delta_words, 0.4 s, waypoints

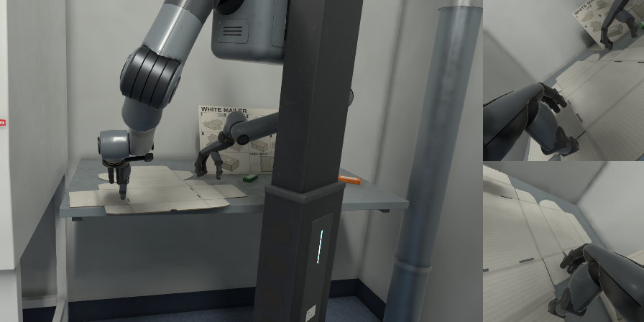R -88 380 1405, 5 100 -3, -86 6 51, 63, tips 17 7 124, 27 86 125, 6 87 124, -16 87 121. L -325 367 1134, -3 96 26, 27 26 -93, 62, tips 17 -8 124, 27 -86 125, 6 -86 125, -16 -86 121. Base. Camera 1224, 2 22 97, 100 -8 0

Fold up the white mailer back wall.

R left 23 down 2 away 2 ccw 18 close 1t500500500i500500500m500500500r500500500 L right 59 down 1 near 42 tipaway 10 cw 13 tipleft 3 close 1t500499500i500500500m500499500r500499500 B500500500
